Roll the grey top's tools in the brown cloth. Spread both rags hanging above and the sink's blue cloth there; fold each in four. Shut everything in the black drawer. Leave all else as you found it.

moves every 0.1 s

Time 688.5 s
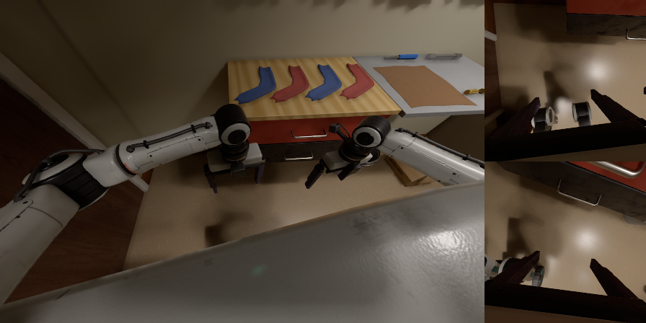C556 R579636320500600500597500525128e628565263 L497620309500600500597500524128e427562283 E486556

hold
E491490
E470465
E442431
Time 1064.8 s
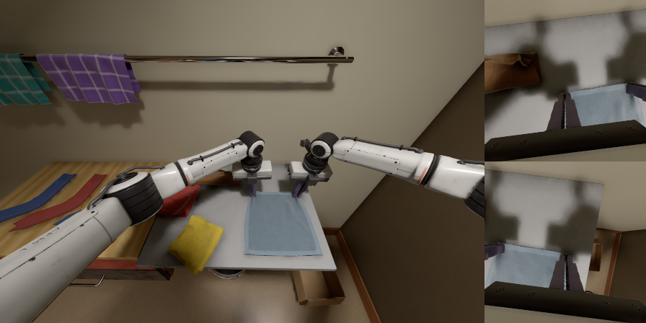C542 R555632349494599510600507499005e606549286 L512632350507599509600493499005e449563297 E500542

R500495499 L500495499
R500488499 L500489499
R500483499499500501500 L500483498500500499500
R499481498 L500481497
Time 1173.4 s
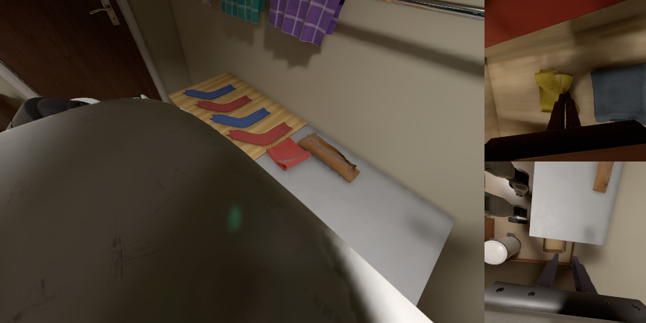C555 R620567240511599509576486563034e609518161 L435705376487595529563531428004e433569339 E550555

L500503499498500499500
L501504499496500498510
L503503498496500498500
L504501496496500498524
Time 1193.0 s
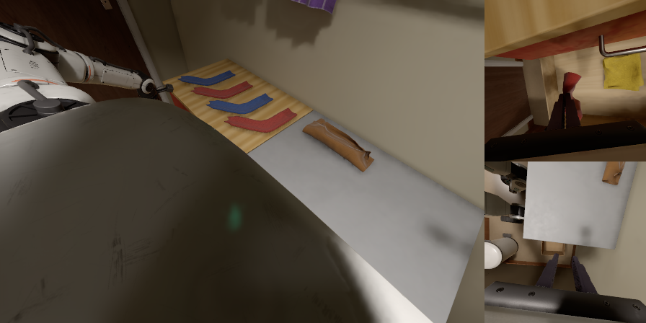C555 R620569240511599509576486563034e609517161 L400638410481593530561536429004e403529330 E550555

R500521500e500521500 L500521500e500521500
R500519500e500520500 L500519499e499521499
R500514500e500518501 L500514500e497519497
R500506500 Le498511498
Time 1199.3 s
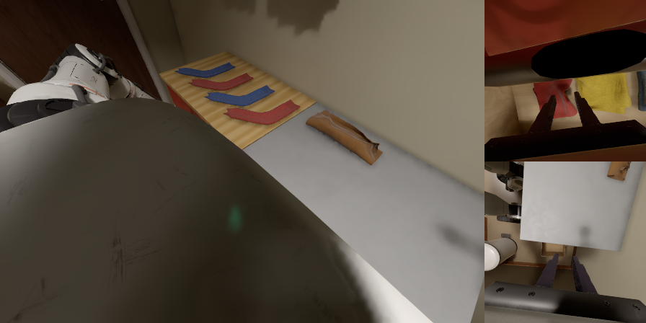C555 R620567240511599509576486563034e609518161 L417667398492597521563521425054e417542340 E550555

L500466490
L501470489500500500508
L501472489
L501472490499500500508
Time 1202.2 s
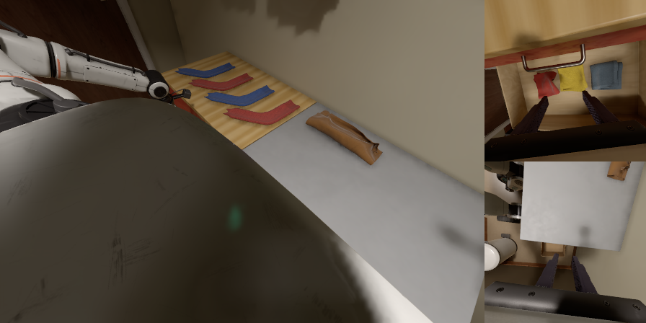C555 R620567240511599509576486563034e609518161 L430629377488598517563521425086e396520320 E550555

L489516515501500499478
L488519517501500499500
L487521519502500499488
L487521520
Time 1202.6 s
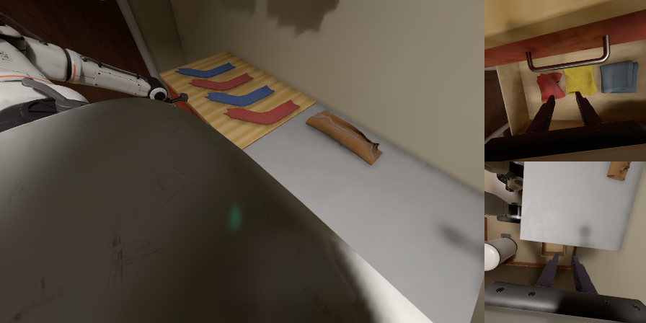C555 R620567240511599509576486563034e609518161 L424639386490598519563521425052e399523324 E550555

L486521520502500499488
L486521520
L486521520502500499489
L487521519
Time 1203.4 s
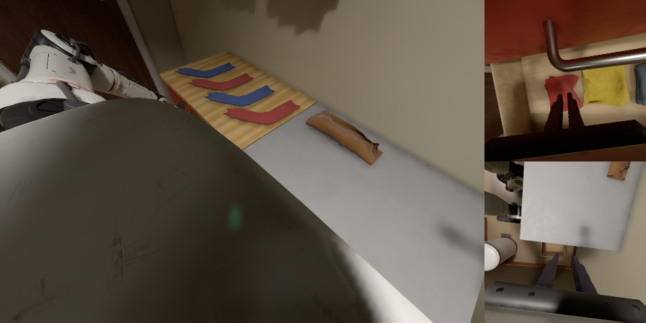C555 R620567240511599509576486563034e609518161 L413659402492597522564522426011e412536337 E550555

L493526515
L495525511
L497523508
L500520505
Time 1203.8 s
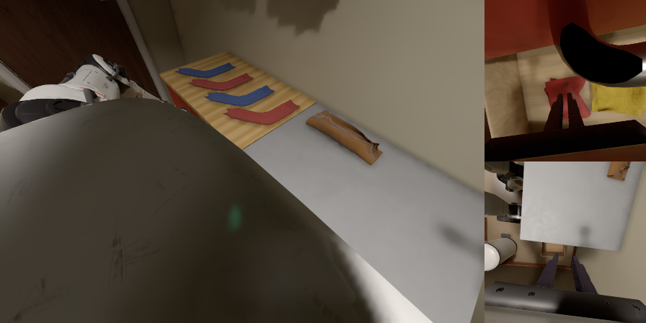C555 R620567240511599509576486563034e609518161 L412670407492597522563522426011e421547342 E550555

L501516501500500500503
L500508500
hold
hold
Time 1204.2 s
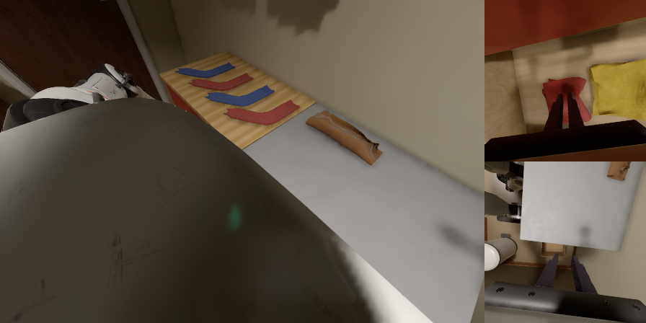C555 R620567240511599509576486563034e609518161 L412673407492597522563522426014e423552342 E550555

L501500500500500500503
L500500500500500500495
hold
hold
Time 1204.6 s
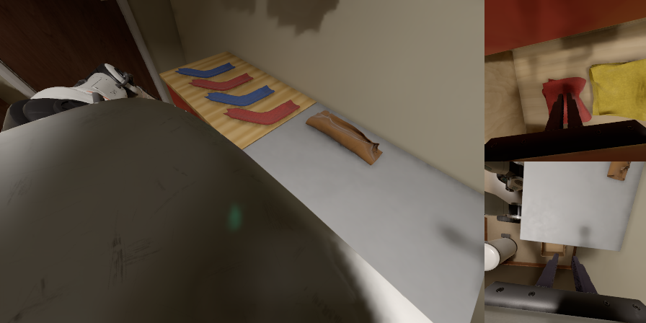C555 R620567240511599509576486563034e609518161 L412673407492597522563522426009e423552342 E550555

hold
hold
L503502496
L507504492e502494503
L508505491
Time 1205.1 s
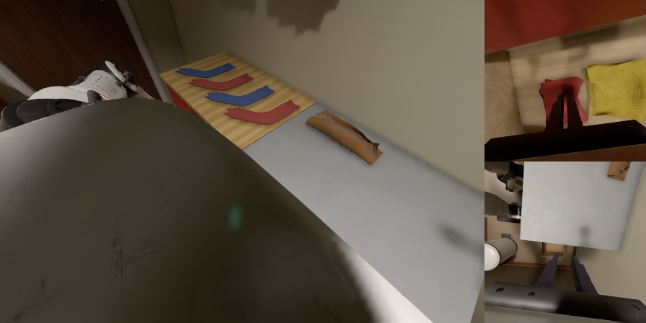C555 R620567240511599509576486563034e609518161 L414674405492597522563522426009e424551342 E550555

L508505491501499501500
L506506491
L507505493500500500500
L506505493
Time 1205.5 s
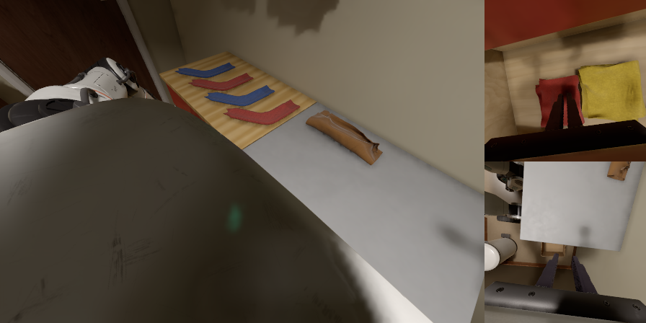C555 R620567240511599509576486563034e609518161 L417676401492597523564523426009e424549343 E550555

L506505493
L503505496
L502502498
L501494498
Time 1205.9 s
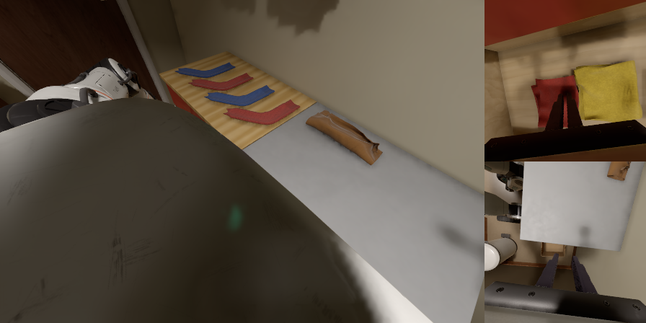C555 R620567240511599509576486563034e609518161 L418678400492597523564523426009e425550343 E550555

L501487498
L501483498
L502482496500500500524
L504475489499500500500
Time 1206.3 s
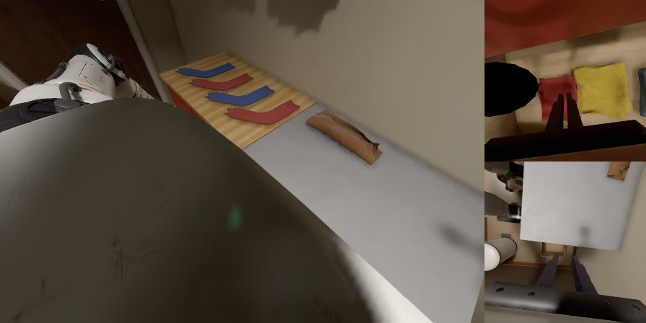C555 R620567240511599509576486563034e609518161 L419670398491597523564523426009e420543342 E550555

L506468482498500500540
L506465480498500500540
Re499500500 L506465480498500501540e471479477
L506464480498500501540
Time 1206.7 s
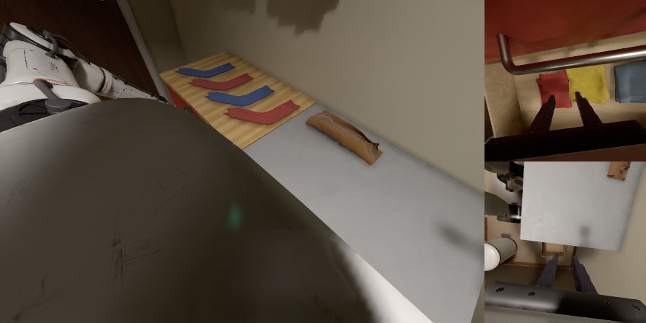C555 R620567240511599509576486563034e609518161 L422654389490597521564522426061e407532333 E550555

L505466482498501501530
L505479489
hold
hold
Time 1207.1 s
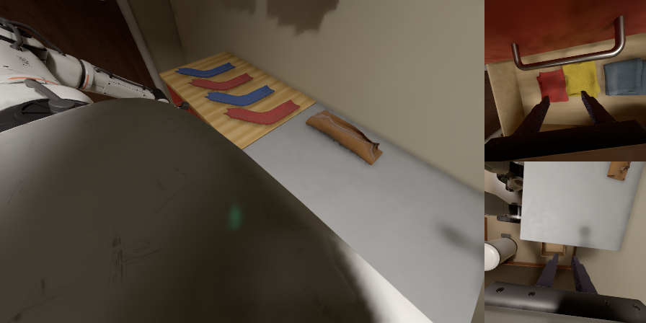C555 R620567240511599509576486563034e609518161 L423647385490598520563521425080e401527327 E550555

hold
R500500502 L503493496499501500500
R500500504500500500505 L506485492498502500503
R499500505500501500500 L509477489496503500500
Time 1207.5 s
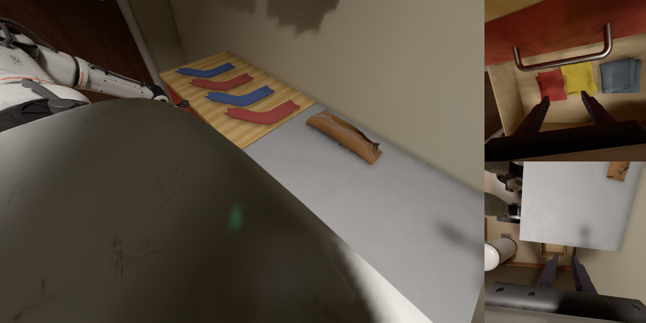C555 R620567241511599509577486563034e610518162 L425642383491598518561520424081e400526326 E550555

R499500507501501500508 L511472486495504500505
R499500509 L514468483494504500500e489494485
R499500510500501501511 L515465482494505500503e490497486
R499500510500501501500 L515464482494505500500
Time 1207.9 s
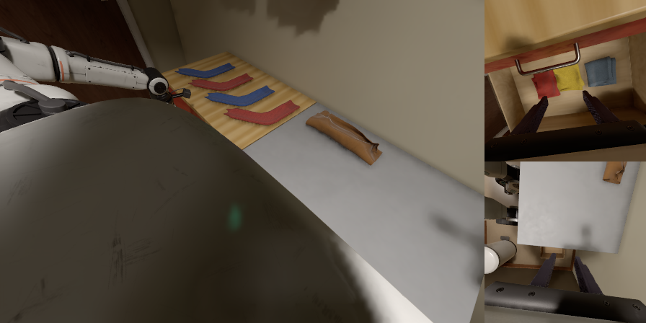C555 R620567245510599509578487562047e610517165 L431628376491599510556513418088e395524319 E550555

R499501509501501500504 L515463481494505500500
R499501510501501500500 L516463481493506500500
R498500511501501500506 L516463483493507500500
R497501512500501501500 L517463485493510501500
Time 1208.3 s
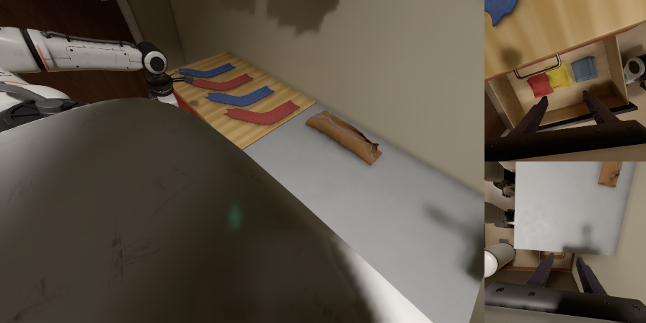C555 R619568250510599510579486560057e611517169 L438611368492600502547506412088e393522315 E550555

R497501513500501501506 L518463486493513501503
R497502515500501501500 L519463488494515500500e503504505
R497502515501502501506 L520463488494516500500e505508509
R497501515 L521464488493516501500
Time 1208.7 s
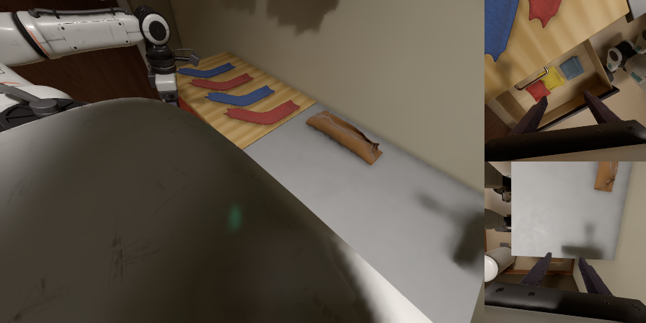C555 R618568256508599510580487558069e612517175 L446594362490599496525498403091e393523317 E550555

R496501515500501500505 L523466490494516501500
R495503514500501501500 L529473491496516499500
R495503512501501501504 L535480492497516498500
R495503511501502501500 L539486493498516498500
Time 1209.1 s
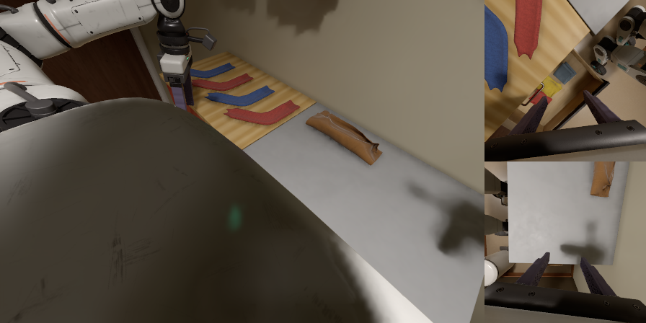C555 R615569262507599510581488557078e612516181 L459583358490599493501493400091e399526326 E550555

R494504511501502501505 L542489495498516497500
R494504511 L544491495498516496500
R494503511501501501504 L544491494499516496500
R494503511 L543490494499516497500
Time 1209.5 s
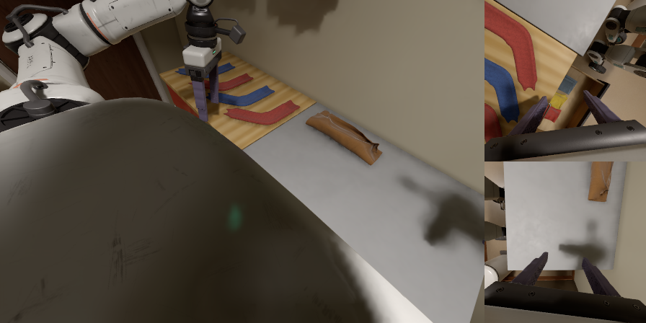C555 R613571266506599511583489555087e612517185 L476579356493599493479492403091e412530337 E550555

R494504511500501501503 L543491494499516497500
R495504511500502501500 L543493494499515496500
R495504510501502501500 L543495494500514496500
R494504509501501501500 L544497495501512497500
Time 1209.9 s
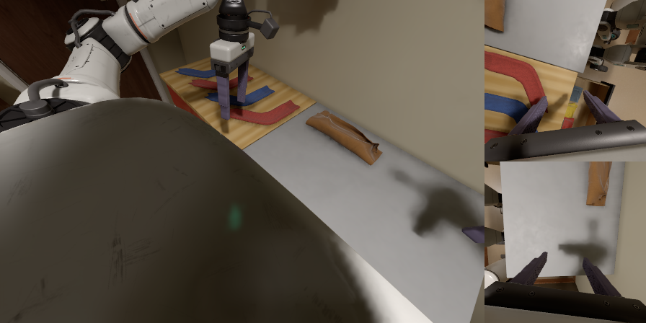C555 R611572271505599511584490553090e612518189 L495576353496600493456492411091e428533347 E550555

R495504508e499498507 L545500495501511497500
R495503508500501501500 L544502495501510497500e536498511
R494503508 L543502495501510496500e534493508
R494504508 L544501495501510496500e533497506
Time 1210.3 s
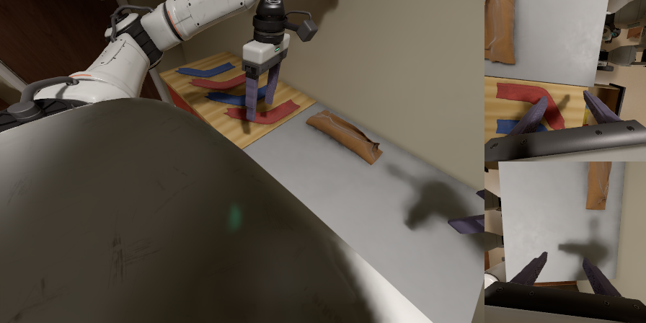C555 R608574275504599511585491552090e612517193 L517575351499600495440496420091e445533352 E550555

R495504508501501501500 L545503494501510496500e535493505
R495504508 L544504494501510497500e534493503
R495503508 L544502495501510497500
R495503508500501501500 L544502495501510496500
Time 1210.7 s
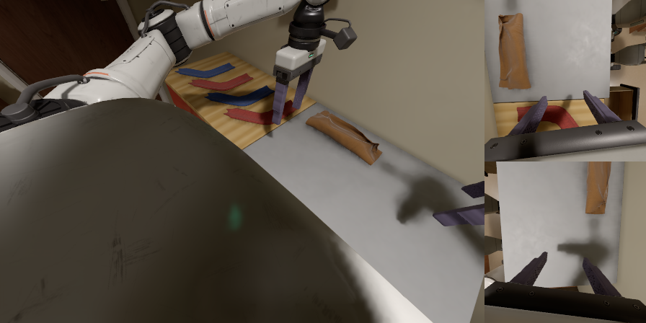C555 R606576279503599512586491551090e611518196 L537577348503600496428499430091e461531353 E550555

R495504507 L544502495502510496500
R494504507 L544502495502510497500
R495504508501501501500 L544502494501510497500
R496504507 L540502495501509497500
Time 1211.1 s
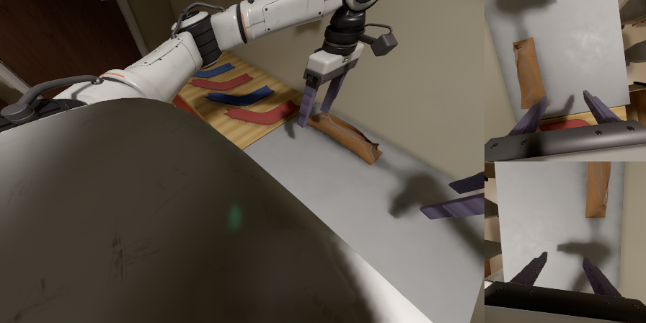C555 R603578282501599512586492550090e611519199 L556578346506600496418503442091e478531351 E550555

R496503506 L536502496501508497500
R496502505 L529502496501507497500
R497501504500500501500 L521501497501505497500
L511500499
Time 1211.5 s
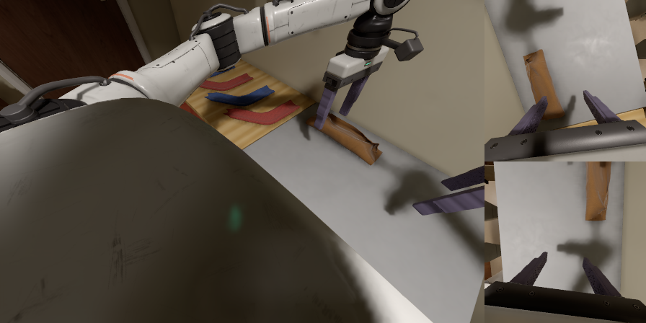C555 R602578284501599512587493550090e611519201 L568579344509600497413506450091e489531347 E550555

R500500501
L500500500
hold
E498499
E483495
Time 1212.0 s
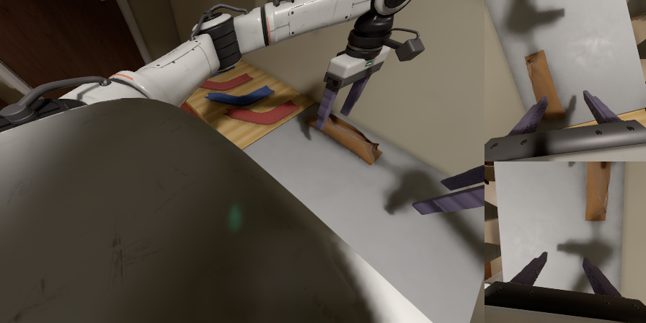C555 R602578284501599513586493550090e611519202 L568579344510600497414507450091e489531347 E550555

E454488
E420479
E391472
E374467
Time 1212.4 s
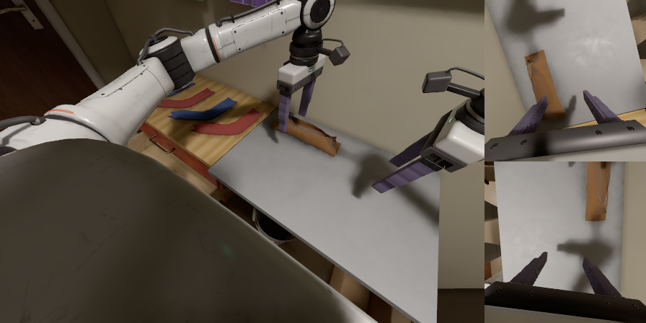C551 R583580310497599512569493572090e615521233 L533580357510599500431507428091e457533338 E533551

E373467
E388470
E416478
hold
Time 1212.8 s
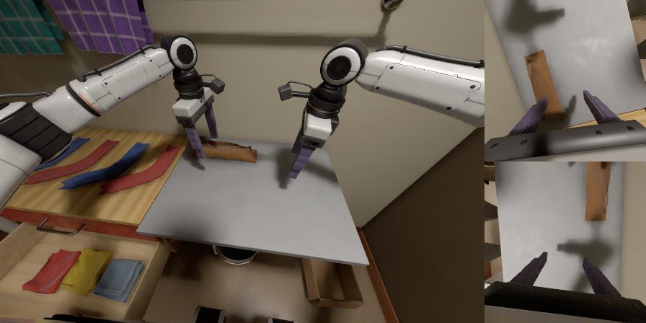C543 R535582338491599509525493597090e600523286 L468583355509600505475507403091e411535301 E504543

hold
hold
hold
hold
hold
